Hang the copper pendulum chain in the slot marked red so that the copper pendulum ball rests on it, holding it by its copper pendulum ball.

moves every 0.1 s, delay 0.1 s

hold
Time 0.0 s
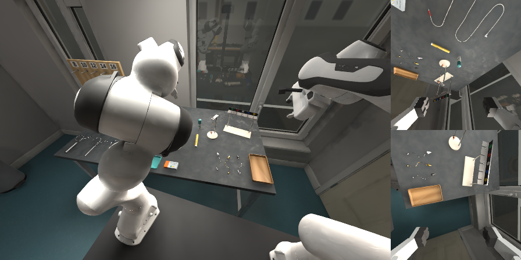C543 R610583376482592534533473591080e590530243 L471591428533594512463501593080e473540304

hold
L500500500
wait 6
L502501499500503501460
L505502499499508502460
L510503498499514504460
L514504497499521506500
L520505495499529509463e493496508
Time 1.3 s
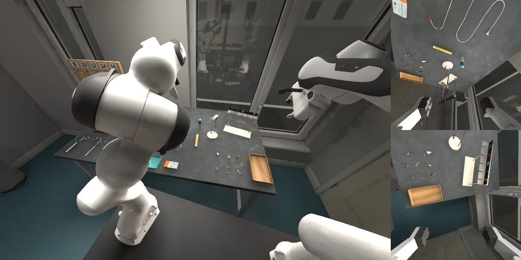C543 R610583376482592534533473591080e590530243 L473592428531595507475501597061e472539305

L522506494500535511500e494497508
L527508493501538511500e495498505
L531509492503540511500e498499501
L534511492506541511500e501501495
L536512491507541510500e503502491
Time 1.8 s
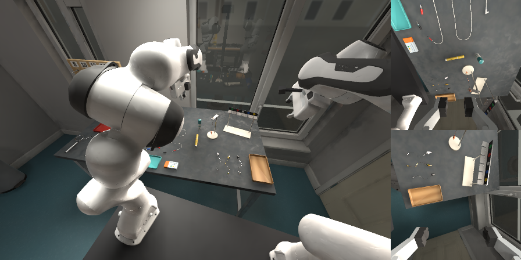C543 R610583376482592534533473591080e590530243 L487595424511599494541501591024e468537308

L536513492509541509500e503502488
L536514493510541508500e502502485
L536516492511541506500e500501484
L536517494512541503500e496499485
L534519495513541501500
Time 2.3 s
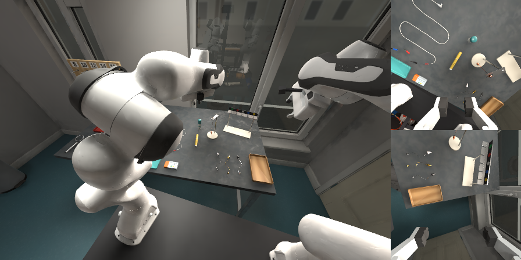C543 R610583376482592534533473591080e590530243 L507603420495599510595501532024e469538302

L531520496513541499500
L526520498512539497500
L521519501511536495500
L515518503509530495500
L510517503507524495500
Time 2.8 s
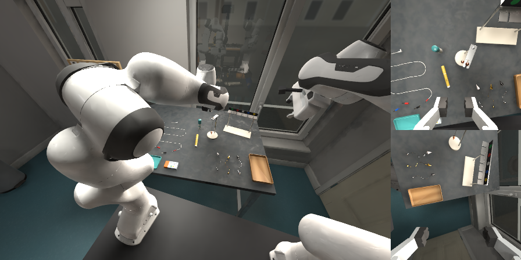C543 R610583376482592534533473591080e590530243 L523613418514594530590500456024e459534304

L506513503504516496500
L503509503502508497500
L502504502501503498500
hold
hold
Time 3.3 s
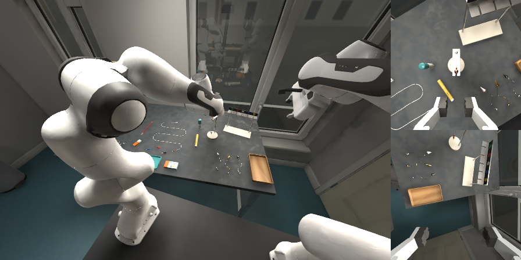C543 R610583376482592534533473591080e590530243 L527619419528591531574500433024e451531314

L499500500
L499500500500500500500
hold
hold
hold
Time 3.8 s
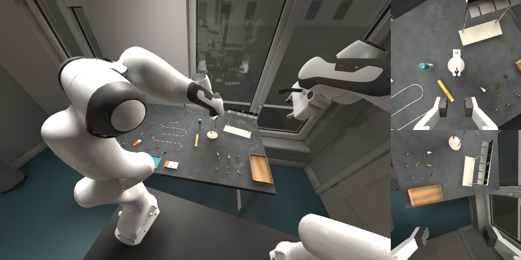C543 R610583376482592534533473591080e590530243 L526619419528591531574500433024e451531314

hold
hold
hold
L502505503e498500509
L505506506e496501516
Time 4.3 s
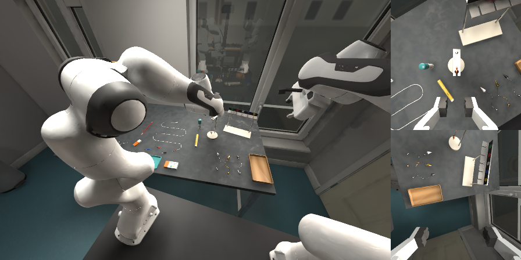C543 R610583376482592534533473591080e590530243 L526619419528591531574500433024e451531314

L507506508e508503508
L508508507e522506498
L509512506e526508497
L506512508e524508498
L506513508
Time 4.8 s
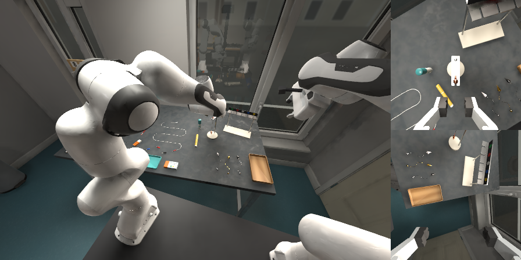C543 R610583376482592534533473591080e590530243 L530624423528591531574500433024e458534317

L509517508
L506517508
L503513504
L501507501
hold
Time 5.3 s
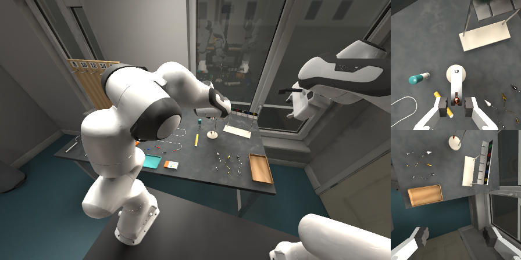C543 R610583376482592534533473591080e590530243 L533632426528591530574500433024e469539319

hold
hold
hold
hold
hold
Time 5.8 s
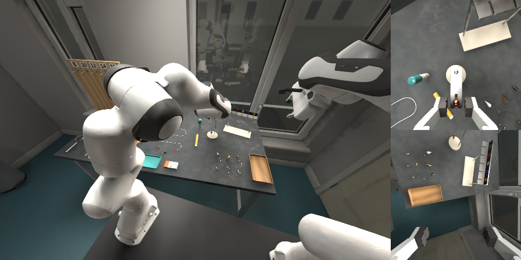C543 R610583376482592534533473591080e590530243 L534632426528591531574500433024e470539319

hold
L500500500500499500476
hold
L500500500
hold
